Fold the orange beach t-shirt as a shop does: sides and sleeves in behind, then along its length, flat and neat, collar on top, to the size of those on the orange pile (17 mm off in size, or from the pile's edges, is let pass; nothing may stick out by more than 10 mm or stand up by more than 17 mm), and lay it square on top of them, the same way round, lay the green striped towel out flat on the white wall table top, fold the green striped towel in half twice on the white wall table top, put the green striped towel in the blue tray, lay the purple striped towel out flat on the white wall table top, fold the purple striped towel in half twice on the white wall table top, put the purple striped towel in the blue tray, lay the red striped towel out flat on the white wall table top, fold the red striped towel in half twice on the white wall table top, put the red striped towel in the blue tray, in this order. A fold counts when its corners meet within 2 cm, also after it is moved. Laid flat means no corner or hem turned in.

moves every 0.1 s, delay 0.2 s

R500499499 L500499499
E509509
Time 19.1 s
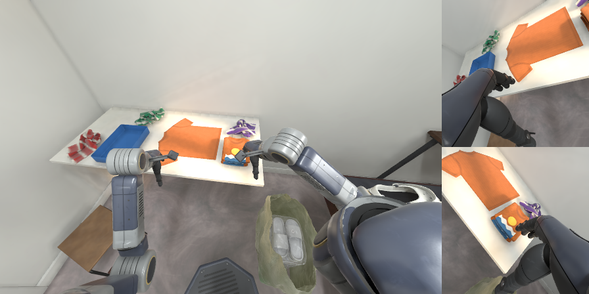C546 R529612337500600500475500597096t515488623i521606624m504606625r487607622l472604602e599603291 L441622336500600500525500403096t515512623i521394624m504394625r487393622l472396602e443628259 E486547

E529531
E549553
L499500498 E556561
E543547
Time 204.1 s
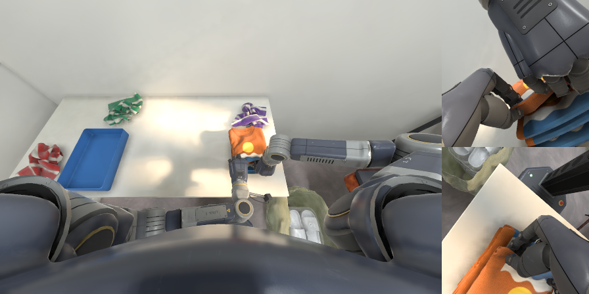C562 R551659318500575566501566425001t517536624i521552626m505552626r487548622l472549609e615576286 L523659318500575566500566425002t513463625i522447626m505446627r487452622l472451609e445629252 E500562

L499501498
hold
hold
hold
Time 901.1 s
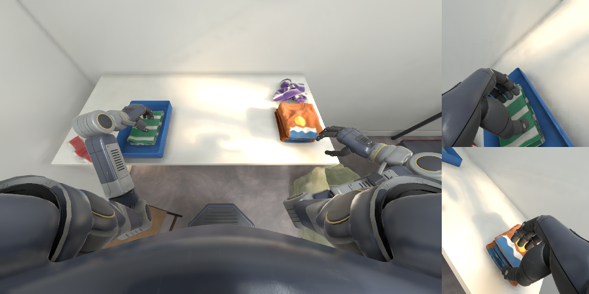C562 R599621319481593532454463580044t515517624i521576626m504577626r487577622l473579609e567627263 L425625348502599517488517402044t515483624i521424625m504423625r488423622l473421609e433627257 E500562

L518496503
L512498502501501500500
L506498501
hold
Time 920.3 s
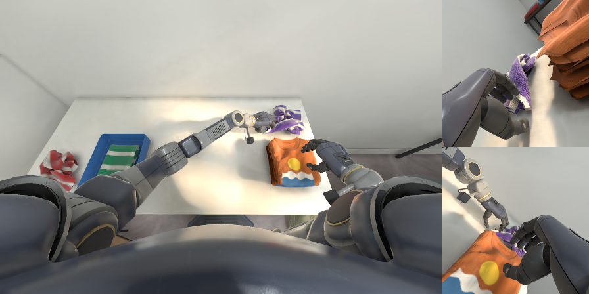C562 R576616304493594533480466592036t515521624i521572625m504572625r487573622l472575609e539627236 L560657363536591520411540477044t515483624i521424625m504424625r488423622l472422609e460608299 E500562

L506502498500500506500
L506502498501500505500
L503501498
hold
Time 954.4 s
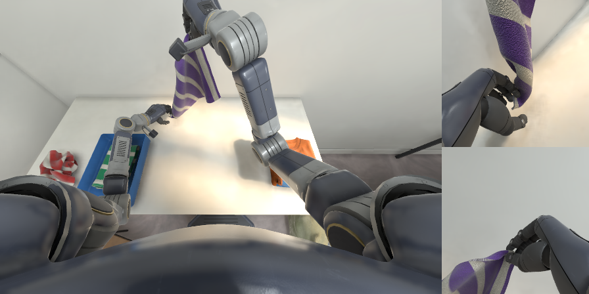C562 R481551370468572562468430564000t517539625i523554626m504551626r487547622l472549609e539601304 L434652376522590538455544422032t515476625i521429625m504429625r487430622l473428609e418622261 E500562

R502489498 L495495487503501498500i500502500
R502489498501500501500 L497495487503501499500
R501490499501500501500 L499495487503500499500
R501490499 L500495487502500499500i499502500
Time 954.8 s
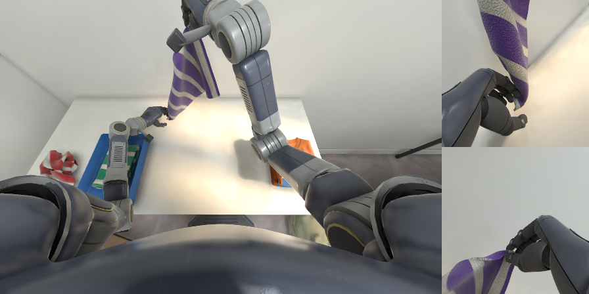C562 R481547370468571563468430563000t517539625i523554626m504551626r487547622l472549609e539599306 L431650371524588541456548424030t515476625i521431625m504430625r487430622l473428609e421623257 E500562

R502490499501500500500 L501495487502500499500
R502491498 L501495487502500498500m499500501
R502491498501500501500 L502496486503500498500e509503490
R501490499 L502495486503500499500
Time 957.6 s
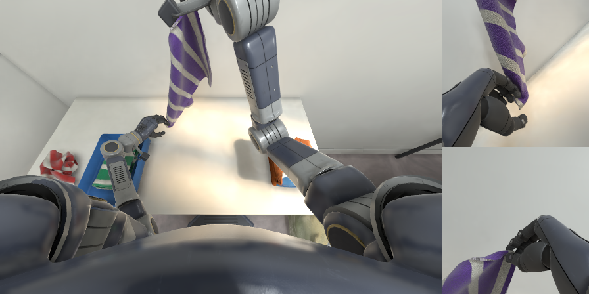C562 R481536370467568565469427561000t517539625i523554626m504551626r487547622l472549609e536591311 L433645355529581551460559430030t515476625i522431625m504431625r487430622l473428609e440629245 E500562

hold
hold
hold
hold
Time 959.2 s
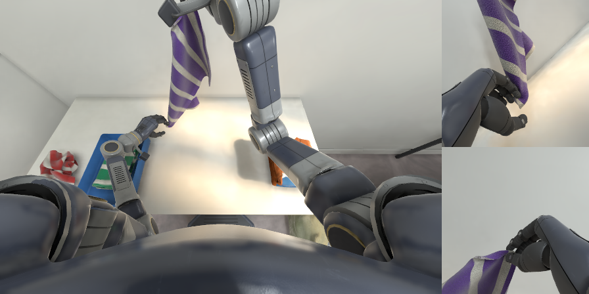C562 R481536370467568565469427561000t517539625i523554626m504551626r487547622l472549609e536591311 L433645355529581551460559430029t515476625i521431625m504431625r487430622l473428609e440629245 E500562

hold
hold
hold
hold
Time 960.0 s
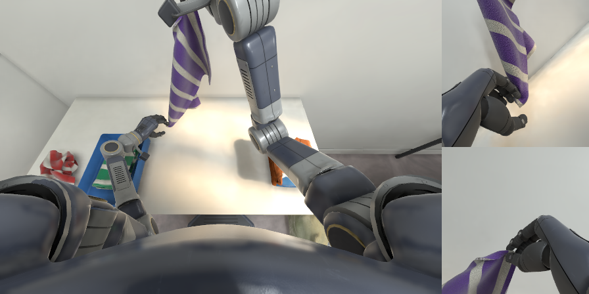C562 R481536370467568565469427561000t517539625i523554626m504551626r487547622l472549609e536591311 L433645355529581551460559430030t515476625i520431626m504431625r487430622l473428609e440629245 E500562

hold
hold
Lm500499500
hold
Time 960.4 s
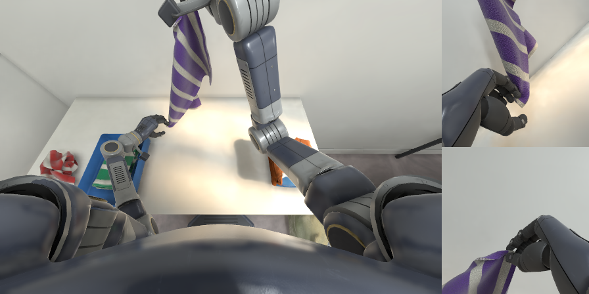C562 R481536370467568565469427561000t517539625i523554626m504551626r487547622l472549609e536591311 L433645355529581551460559430030t515476625i521431625m504431625r487430622l473428609e440629245 E500562

Lm500500501
Li499501501m500500501
Lm500501500
hold
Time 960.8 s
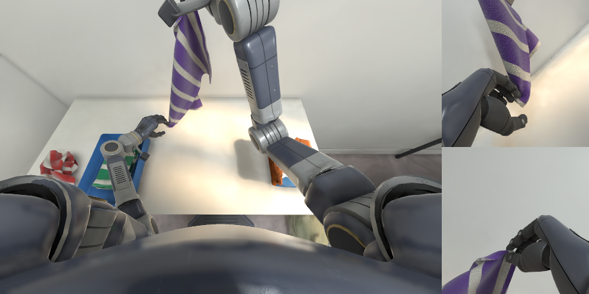C562 R481536370467568565469427561000t517539625i523554626m504551626r487547622l472549609e536591311 L433645355529581551460559430030t515476625i521430625m504430626r487430622l473428609e440629245 E500562

hold
hold
hold
hold
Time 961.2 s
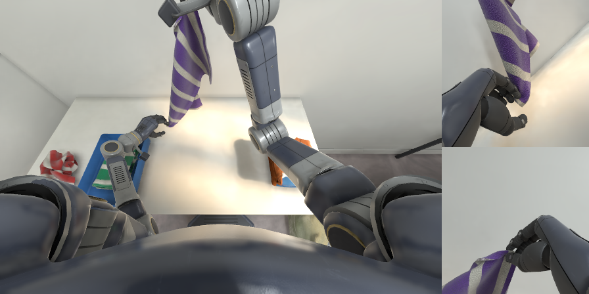C562 R481536370467568565469427561000t517539625i523554626m504551626r487547622l472549609e536591311 L433645355529581551460559430029t515476625i521431626m504431625r487430622l473428609e440629245 E500562

Li500500499
hold
hold
hold
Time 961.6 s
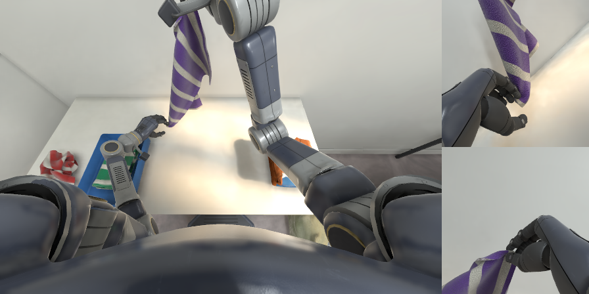C562 R481536370467568565469427561000t517539625i523554626m504551626r487547622l472549609e536591311 L433645355529581551460559430029t515476625i521431625m504431625r487430622l473428609e440629245 E500562

hold
Lm500499499
Li501500500
hold
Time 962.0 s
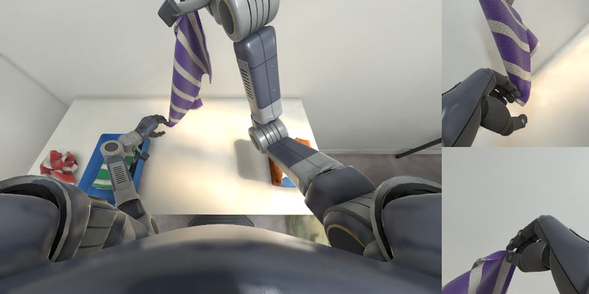C562 R481536370467568565469427561000t517539625i523554626m504551626r487547622l472549609e536591311 L433645355529581551460559430030t515476625i521431625m504431625r487430622l473428609e440629245 E500562

hold
Lm500500501
hold
hold
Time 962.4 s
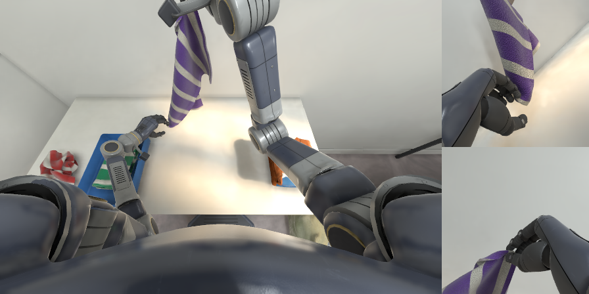C562 R481536370467568565469427561000t517539625i523554626m504551626r487547622l472549609e536591311 L433645355529581551460559430030t515476625i522431625m504430624r487430622l473428609e440629245 E500562

Li499500500
hold
hold
hold
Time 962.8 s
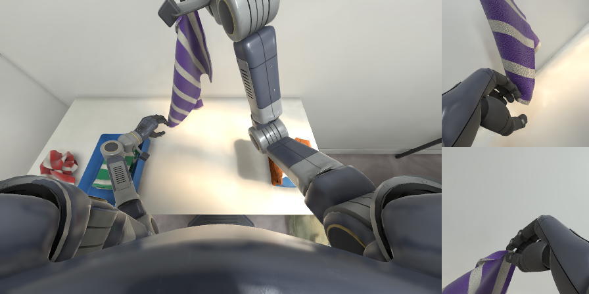C562 R481536370467568565469427561000t517539625i523554626m504551626r487547622l472549609e536591311 L433645355529581551460559430030t515476625i521431625m504430625r487430622l473428609e440629245 E500562

hold
hold
hold
Li500500501
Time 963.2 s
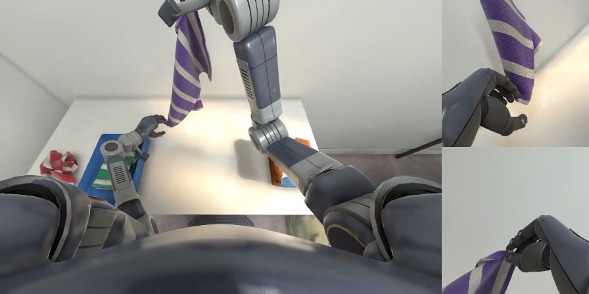C562 R481536370467568565469427561000t517539625i523554626m504551626r487547622l472549609e536591311 L433645355529581551460559430030t515476625i521431625m504430625r487430622l473428609e440629245 E500562

hold
Li500495500m500504501
Li500495500
Li500494500m500504501
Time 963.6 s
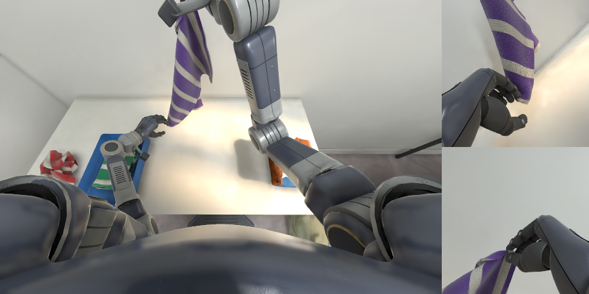C562 R481536370467568565469427561000t517539625i523554626m504551626r487547622l472549609e536591311 L433645355529581551460559430030t515476625i521430626m504430625r487430622l473428609e440629245 E500562

Li500493500m500504500
Li500494500m500504500
Li500494500m500505500
Li500494500m500505499
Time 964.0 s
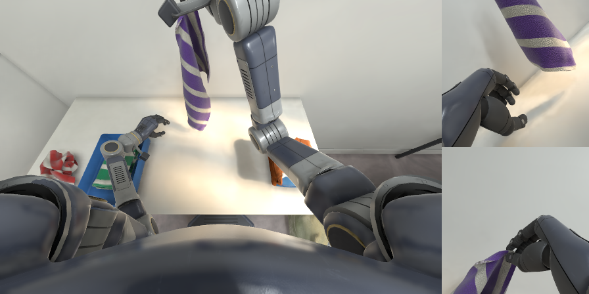C562 R481536370467568565469427561000t517539625i523554626m504551626r487547622l472549609e536591311 L433645355529581551460559430032t515476625i521422626m504436626r487430622l473428609e440629245 E500562

Li500494500m500505499
hold
hold
hold
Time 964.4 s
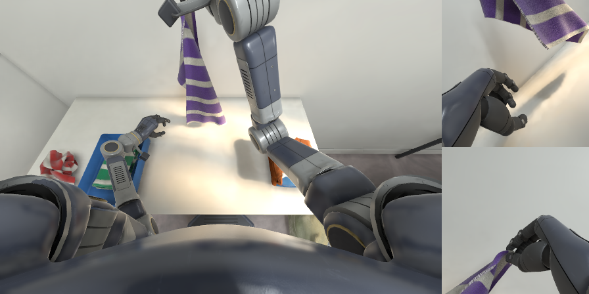C562 R481536370467568565469427561000t517539625i523554626m504551626r487547622l472549609e536591311 L433645355529581551460559430032t515476625i521414626m504442626r487430622l473428609e440629245 E500562

hold
hold
hold
hold
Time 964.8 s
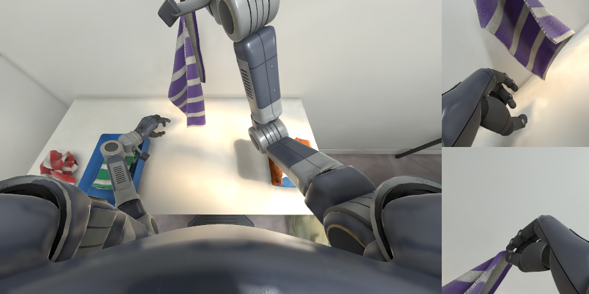C562 R481536370467568565469427561000t517539625i523554626m504551626r487547622l472549609e536591311 L433645355529581551460559430032t515476625i521413626m504443626r487430622l473428609e440629245 E500562

hold
hold
hold
hold
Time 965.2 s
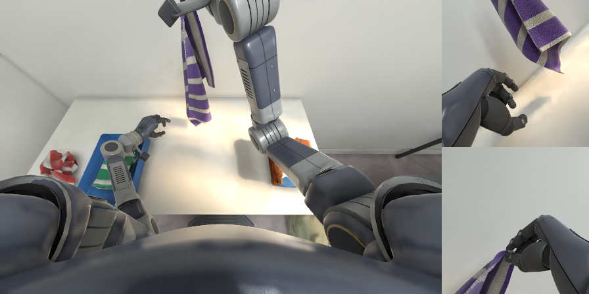C562 R481536370467568565469427561000t517539625i523554626m504551626r487547622l472549609e536591311 L433645355529581551460559430032t515476625i521413626m504443626r487430622l473428609e440629245 E500562

hold
hold
hold
hold
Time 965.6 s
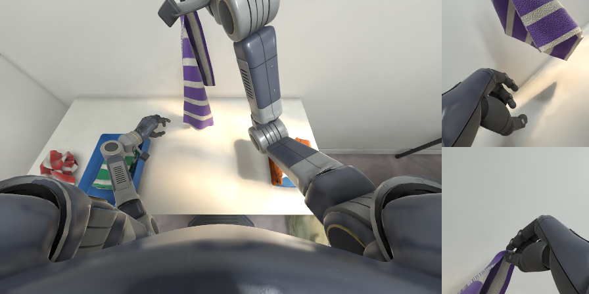C562 R481536370467568565469427561000t517539625i523554626m504551626r487547622l472549609e536591311 L433645355529581551460559430032t515476625i521413626m504443626r487430622l473428609e440629245 E500562

hold
hold
hold
hold
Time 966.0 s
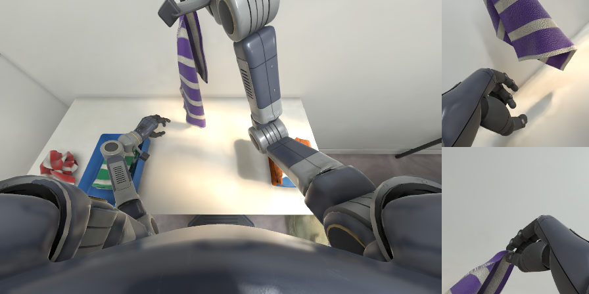C562 R481536370467568565469427561000t517539625i523554626m504551626r487547622l472549609e536591311 L433645355529581551460559430032t515476625i521413626m504443626r487430622l473428609e440629245 E500562

hold
hold
hold
hold
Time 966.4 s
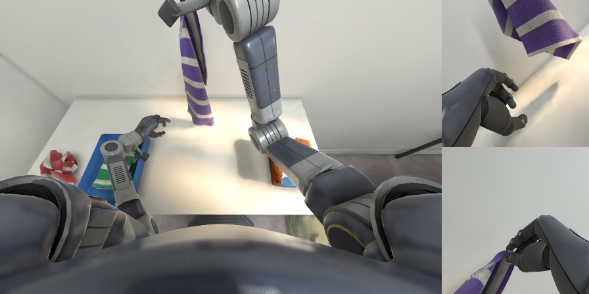C562 R481536370467568565469427561000t517539625i523554626m504551626r487547622l472549609e536591311 L433645355529581551460559430032t515476625i521413626m504443626r487430622l473428609e440629245 E500562

hold
hold
hold
hold
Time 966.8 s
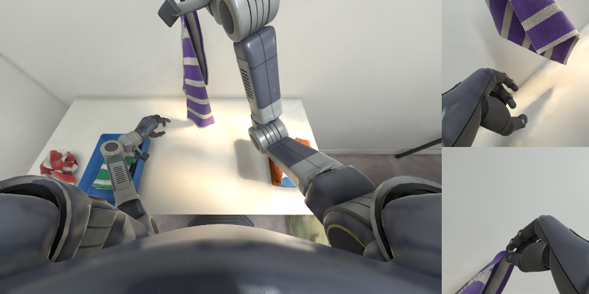C562 R481536370467568565469427561000t517539625i523554626m504551626r487547622l472549609e536591311 L433645355529581551460559430032t515476625i521413626m504443626r487430622l473428609e440629245 E500562

hold
hold
hold
hold
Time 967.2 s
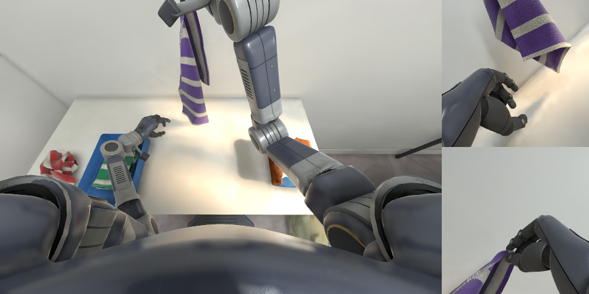C562 R481536370467568565469427561000t517539625i523554626m504551626r487547622l472549609e536591311 L433645355529581551460559430032t515476625i521413626m504443626r487430622l473428609e440629245 E500562

hold
hold
hold
hold
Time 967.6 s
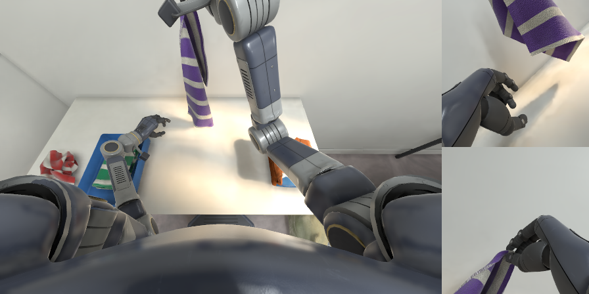C562 R481536370467568565469427561000t517539625i523554626m504551626r487547622l472549609e536591311 L433645355529581551460559430032t515476625i521413626m504443626r487430622l473428609e440629245 E500562

hold
hold
hold
hold
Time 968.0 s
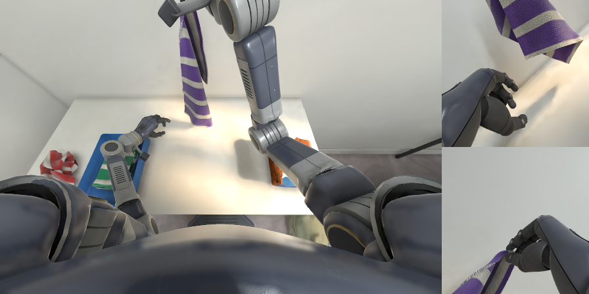C562 R481536370467568565469427561000t517539625i523554626m504551626r487547622l472549609e536591311 L433645355529581551460559430032t515476625i521413626m504443626r487430622l473428609e440629245 E500562

hold
hold
hold
hold
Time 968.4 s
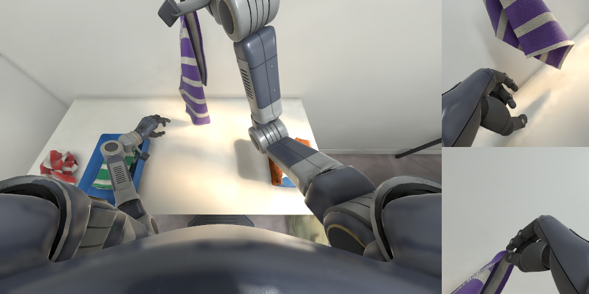C562 R481536370467568565469427561000t517539625i523554626m504551626r487547622l472549609e536591311 L433645355529581551460559430032t515476625i521413626m504443626r487430622l473428609e440629245 E500562

hold
hold
hold
hold
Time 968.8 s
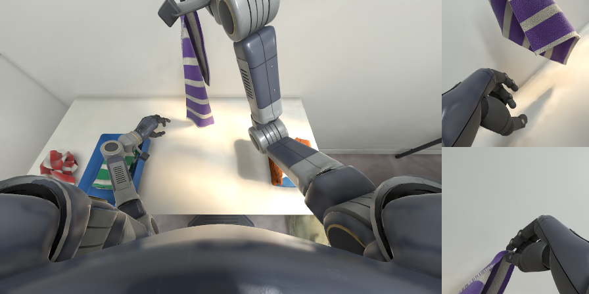C562 R481536370467568565469427561000t517539625i523554626m504551626r487547622l472549609e536591311 L433645355529581551460559430032t515476625i521413626m504443626r487430622l473428609e440629245 E500562

hold
hold
hold
hold
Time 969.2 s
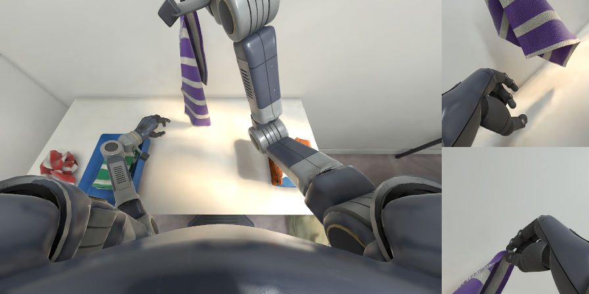C562 R481536370467568565469427561000t517539625i523554626m504551626r487547622l472549609e536591311 L433645355529581551460559430032t515476625i521413626m504443626r487430622l473428609e440629245 E500562

hold
hold
hold
hold
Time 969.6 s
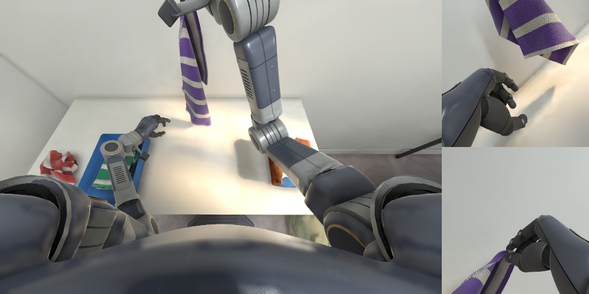C562 R481536370467568565469427561000t517539625i523554626m504551626r487547622l472549609e536591311 L433645355529581551460559430032t515476625i521413626m504443626r487430622l473428609e440629245 E500562

hold
hold
hold
hold
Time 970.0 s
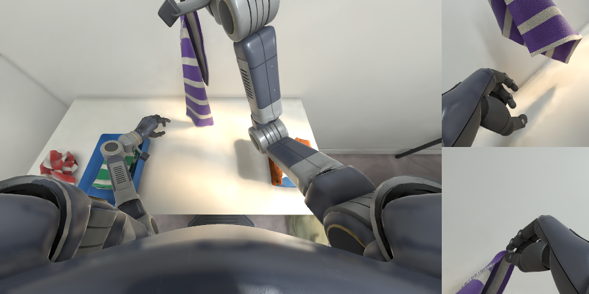C562 R481536370467568565469427561000t517539625i523554626m504551626r487547622l472549609e536591311 L433645355529581551460559430032t515476625i521413626m504443626r487430622l473428609e440629245 E500562

hold
hold
hold
hold
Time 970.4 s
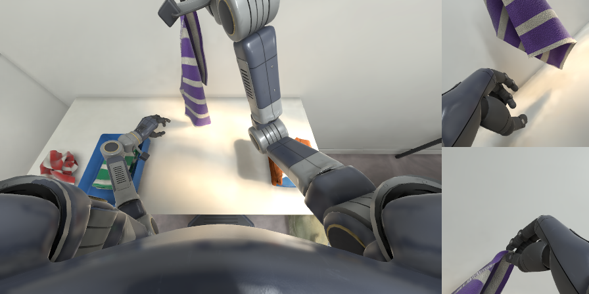C562 R481536370467568565469427561000t517539625i523554626m504551626r487547622l472549609e536591311 L433645355529581551460559430032t515476625i521413626m504443626r487430622l473428609e440629245 E500562

hold
hold
hold
hold
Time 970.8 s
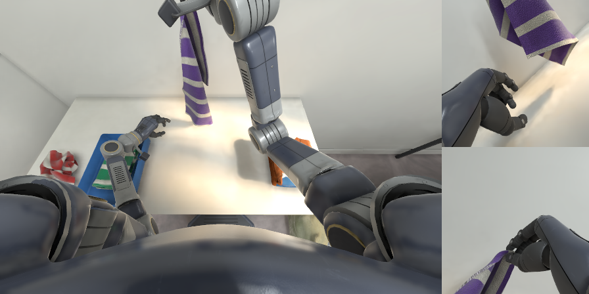C562 R481536370467568565469427561000t517539625i523554626m504551626r487547622l472549609e536591311 L433645355529581551460559430032t515476625i521413626m504443626r487430622l473428609e440629245 E500562

hold
hold
hold
hold
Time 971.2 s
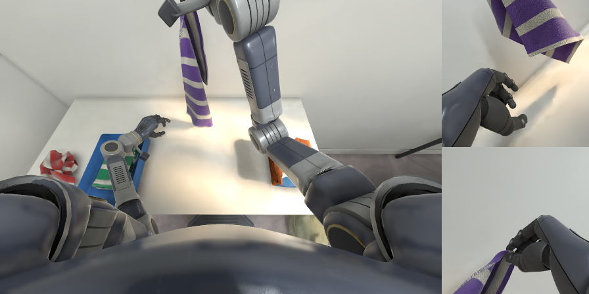C562 R481536370467568565469427561000t517539625i523554626m504551626r487547622l472549609e536591311 L433645355529581551460559430032t515476625i521413626m504443626r487430622l473428609e440629245 E500562

hold
hold
hold
hold
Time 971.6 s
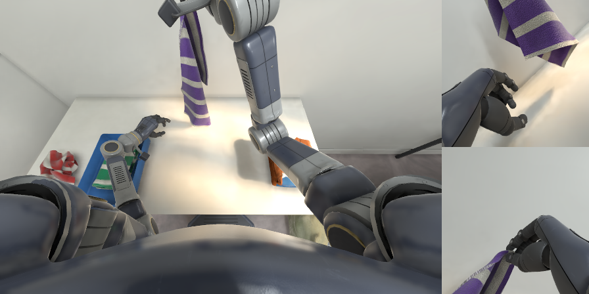C562 R481536370467568565469427561000t517539625i523554626m504551626r487547622l472549609e536591311 L433645355529581551460559430032t515476625i521413626m504443626r487430622l473428609e440629245 E500562

hold
hold
hold
hold
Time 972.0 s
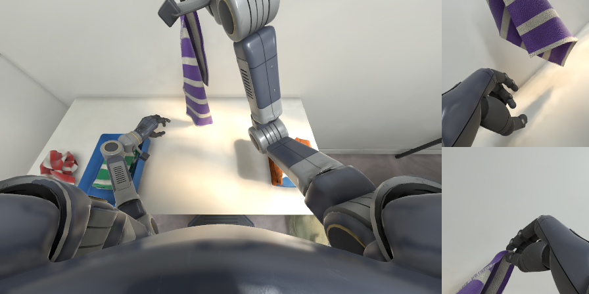C562 R481536370467568565469427561000t517539625i523554626m504551626r487547622l472549609e536591311 L433645355529581551460559430032t515476625i521413626m504443626r487430622l473428609e440629245 E500562

hold
hold
hold
hold
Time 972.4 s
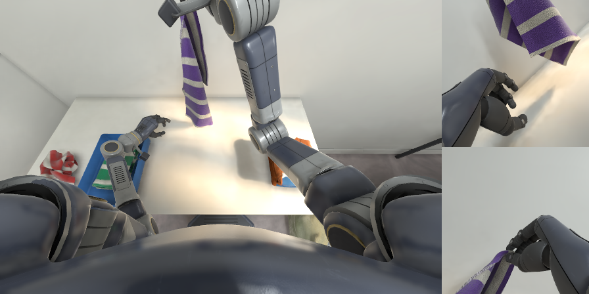C562 R481536370467568565469427561000t517539625i523554626m504551626r487547622l472549609e536591311 L433645355529581551460559430032t515476625i521413626m504443626r487430622l473428609e440629245 E500562

hold
hold
hold
hold
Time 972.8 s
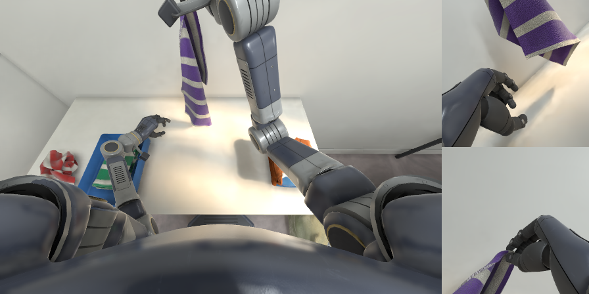C562 R481536370467568565469427561000t517539625i523554626m504551626r487547622l472549609e536591311 L433645355529581551460559430032t515476625i521413626m504443626r487430622l473428609e440629245 E500562

hold
hold
hold
hold
